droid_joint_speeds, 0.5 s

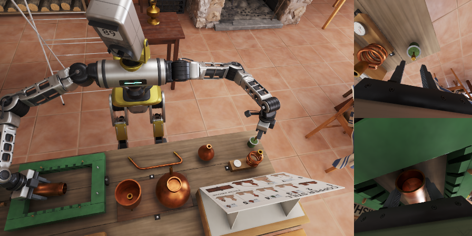R joints 56 70 -66 74 105 -78 -88, 442 -420 24, 2 39 -92, -100 6 0, 59. L joints 134 105 -122 93 -108 92 -140, 315 617 130, 12 16 -98, -78 62 0, 40. Torso joints 358. Base. Camera 770 45 988, -56 15 -81, 15 99 8

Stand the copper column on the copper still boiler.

[0.06, 0.07, 0.04, 0.14, -0.03, -0.04, 0.04, 0.56, 0.00, 0.00, 0.00, 0.00, 0.00, 0.00, 0.00, 0.64, 0.000, 0.000, 0.000, 0.000]
